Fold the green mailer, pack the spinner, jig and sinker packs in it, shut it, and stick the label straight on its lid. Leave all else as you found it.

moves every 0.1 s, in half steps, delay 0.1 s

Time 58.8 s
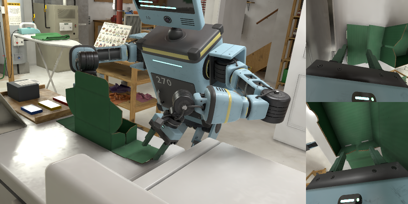C519 R440613530499600498434498425071e416570603 L505626479453588505443465574060e607578484

L478496505516474512500
L478496505518476509500e500498500
L481494506524490505500
L485488508530506503500
L485478508534514508500
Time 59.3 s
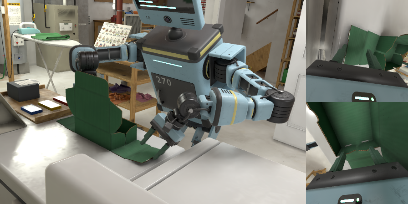C519 R440613530499600498434498425071e416570604 L504625478445583507433451556059e610578485

L486468506534514512500
L488464505532514511500
L488462505529516510500
L486460506525516508500
L482456509520514505500
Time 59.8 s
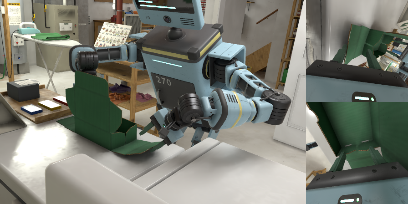C519 R440613530499600498434498425071e417570604 L501616480443573537443432547058e606579484

L478452514513508502500
L471450519507502504508
L458448531506500505500e477486493
L443446543509500509506e466486492
L431460553507500508500
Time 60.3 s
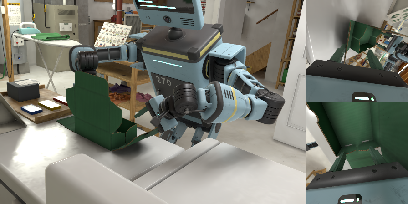C519 R440613530500600498434499425071e417570603 L495603485442566548449425542066e599578482

L428482556504500504500
L432506551
L440524544502500501494
L455538533496500496500
L466544523490500488478
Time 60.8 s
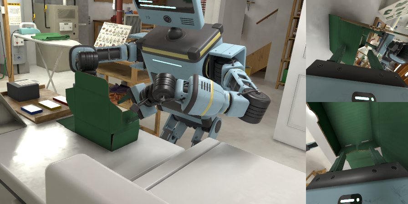C519 R440613530499600498434498425071e417570603 L478599499440562550452422540062e586578481

L481540511485500481500e468482497
L492534503482500478470e472474497
L501532494479500474500e474474498
L504526491479500474500e471472499
L504520491487500482500
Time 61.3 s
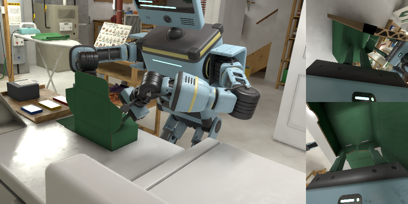C519 R440613530499600498434498425071e417570603 L475608502452578540440438550018e578574481

hold
hold
hold
L500508496489500486500
L500510496479500474500
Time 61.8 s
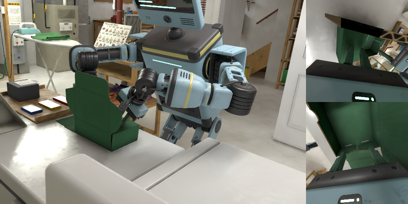C519 R440613530499600498434498425071e417570603 L475610501458584535436445554018e575572481

L496508498477500471500
L496508498477500471500
L496506498475500470500
L498504499475500470500
L496504498475500470500
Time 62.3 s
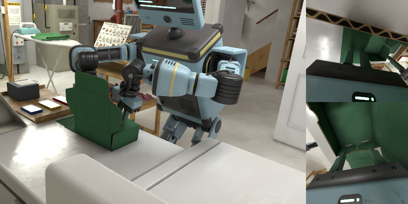C519 R440613530499600498434498425071e417570603 L475610501481597516426475562019e562563483

L499504497477500471521e439468524
L504502491481500475500
L512502486487500482534
L516504481497500496500
L515508483507500508510
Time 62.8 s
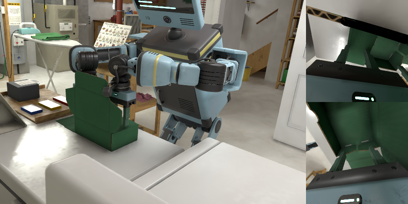C519 R440613530499600498434498425071e417570603 L477610500504600497423505564053e550556488

L509508487507500508500
L501508494504500504500
L496514498510500512500
L497524496519500520494
L497524496518500522500
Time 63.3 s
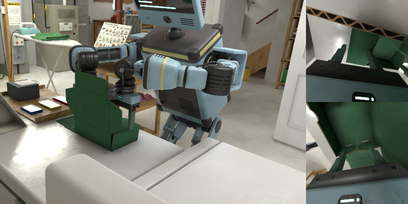C519 R440613530500600498434498425071e417570603 L479612498496600503423495564063e557559485

L496522498515500519491e534522490
L496522500513500515500
L494528499513498511491
L496536498505500503500
L496546500496500494493
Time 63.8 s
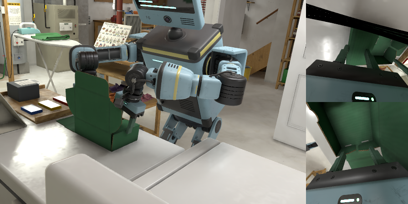C519 R440613530499600498434498425071e417570603 L479614498479596517426473562047e567565482

L496550500488500483500
L497536496482500478497
L501534494478500473500
L503536495479498474497
L504528493487498482500
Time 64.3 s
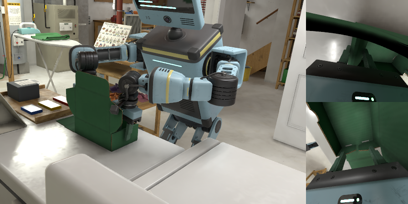C519 R441613530500600499434499425071e417570603 L479624498492600506424490564037e559566484

L504522493495500493500
L501516494
L500508496499500497465
L504500491494500490500
L512498484487500482500e483480507
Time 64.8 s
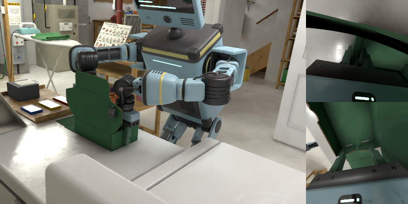C519 R440613530500600498434499425071e417570603 L480628498500600500423500564028e556566485

L508500488e479484507
L503504495492498489500e481490506
hold
hold
hold
